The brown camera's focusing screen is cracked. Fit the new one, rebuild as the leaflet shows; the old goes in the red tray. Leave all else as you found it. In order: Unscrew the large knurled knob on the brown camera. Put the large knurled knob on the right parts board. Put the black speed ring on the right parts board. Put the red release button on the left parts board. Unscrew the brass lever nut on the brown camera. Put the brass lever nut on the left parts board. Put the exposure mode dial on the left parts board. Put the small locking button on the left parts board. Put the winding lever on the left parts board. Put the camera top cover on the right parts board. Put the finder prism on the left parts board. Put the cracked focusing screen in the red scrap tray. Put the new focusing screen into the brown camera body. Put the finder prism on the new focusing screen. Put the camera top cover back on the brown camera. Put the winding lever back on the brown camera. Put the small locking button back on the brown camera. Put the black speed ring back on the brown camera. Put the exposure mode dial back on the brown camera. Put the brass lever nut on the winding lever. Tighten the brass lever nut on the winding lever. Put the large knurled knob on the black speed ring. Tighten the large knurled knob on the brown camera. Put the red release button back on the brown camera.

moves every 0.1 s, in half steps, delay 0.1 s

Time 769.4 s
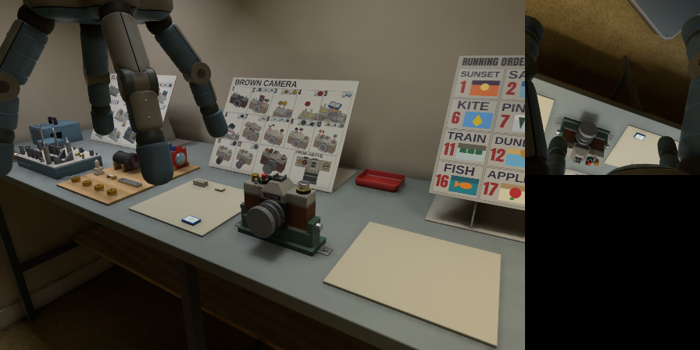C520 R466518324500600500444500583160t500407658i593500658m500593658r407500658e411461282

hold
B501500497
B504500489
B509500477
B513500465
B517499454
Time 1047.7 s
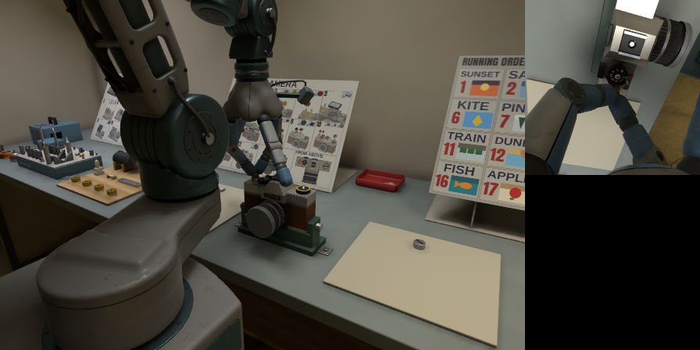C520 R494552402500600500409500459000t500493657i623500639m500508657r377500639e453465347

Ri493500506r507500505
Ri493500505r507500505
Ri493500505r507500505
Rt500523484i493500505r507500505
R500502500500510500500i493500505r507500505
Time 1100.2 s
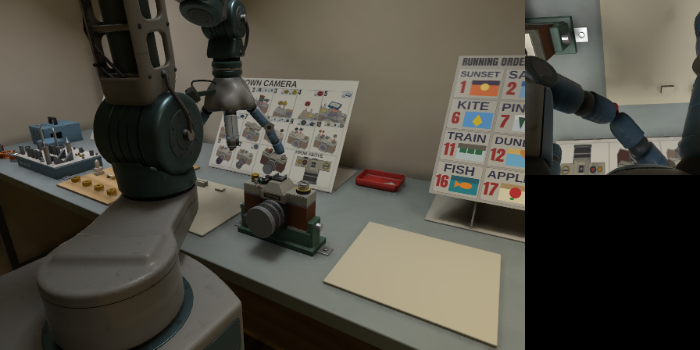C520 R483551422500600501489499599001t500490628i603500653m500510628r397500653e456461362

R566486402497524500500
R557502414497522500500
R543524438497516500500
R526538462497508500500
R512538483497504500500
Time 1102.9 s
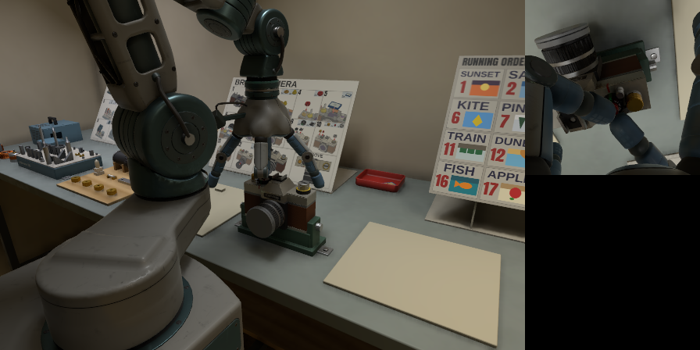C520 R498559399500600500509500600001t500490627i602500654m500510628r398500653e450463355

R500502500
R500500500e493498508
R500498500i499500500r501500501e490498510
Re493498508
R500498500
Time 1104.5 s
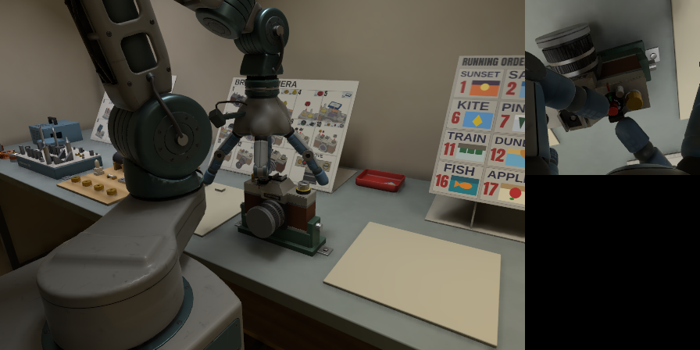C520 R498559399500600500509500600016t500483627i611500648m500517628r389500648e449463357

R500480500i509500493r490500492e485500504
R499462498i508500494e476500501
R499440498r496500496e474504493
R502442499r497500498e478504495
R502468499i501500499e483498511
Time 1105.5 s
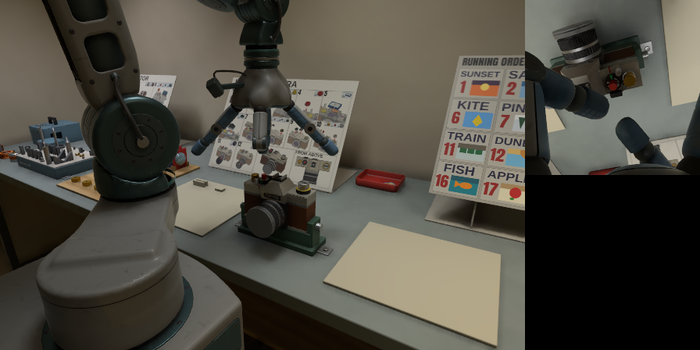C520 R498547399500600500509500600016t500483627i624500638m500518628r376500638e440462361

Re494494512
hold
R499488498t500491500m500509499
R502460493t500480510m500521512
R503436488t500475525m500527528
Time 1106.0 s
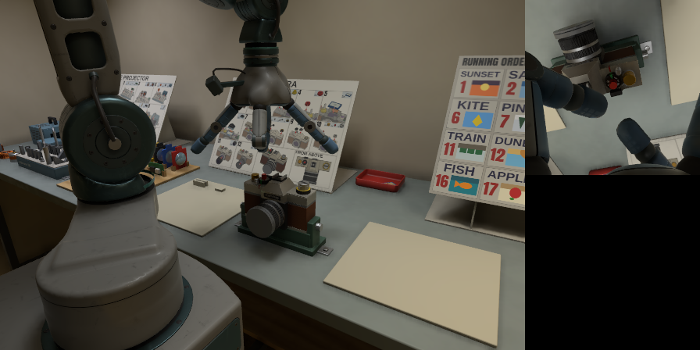C520 R498545399500600500509500600024t500478628i624500638m500522628r376500638e439461363

R504430482t500463528m500537528
R504440476t500463518m500536517
R506450469t500459507m500537507
R506458462t500469502m500537501e485498504
R507470457t500482501
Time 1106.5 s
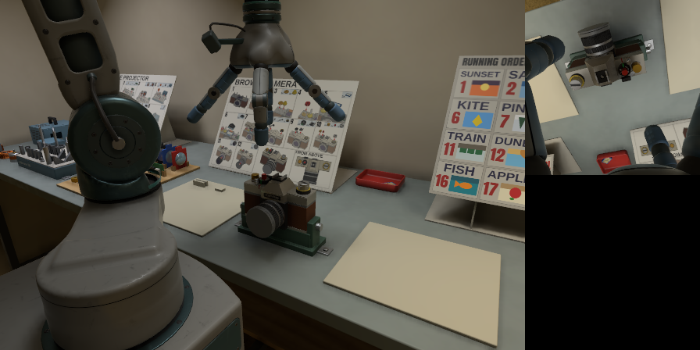C520 R499529393500600500509500600131t500422658i624500638m500572658r376500638e434462361

R504482456t500490499
R507492467
R504498479
hold
R500500497
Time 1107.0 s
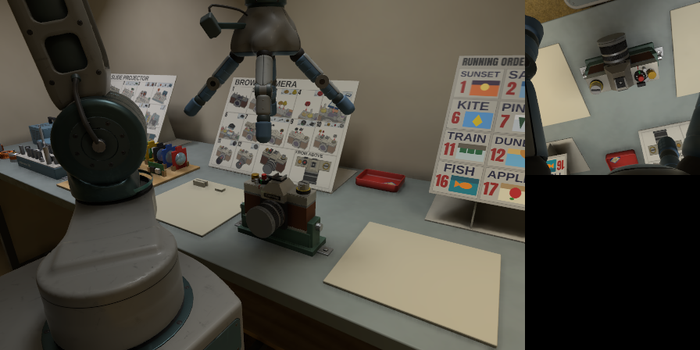C520 R500526384500600500509500600160t500407657i624500638m500593657r376500638e431462362

hold
hold
hold
hold
hold
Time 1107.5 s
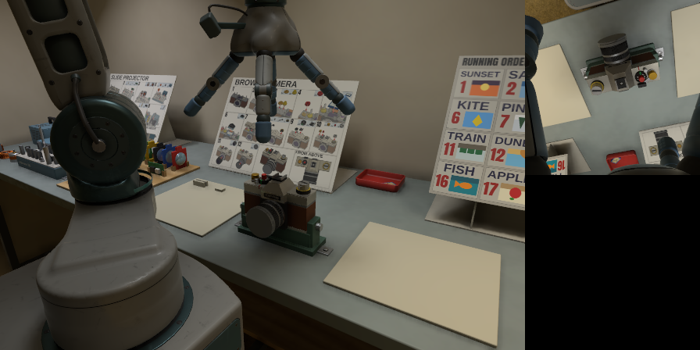C520 R500526384500600500509500600160t500407657i624500638m500593657r376500638e431462362

hold
hold
hold
hold
hold
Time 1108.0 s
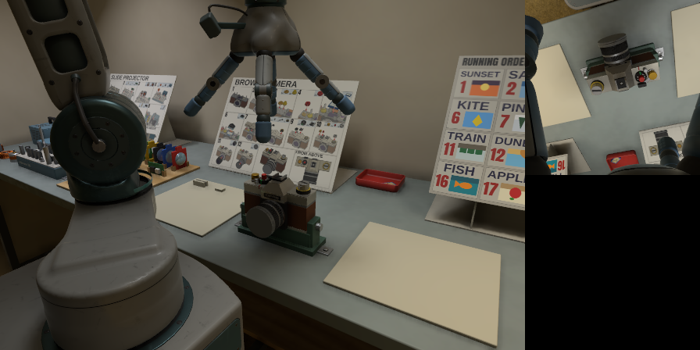C520 R500526384500600500509500600160t500407657i624500638m500593657r376500638e431462362

done
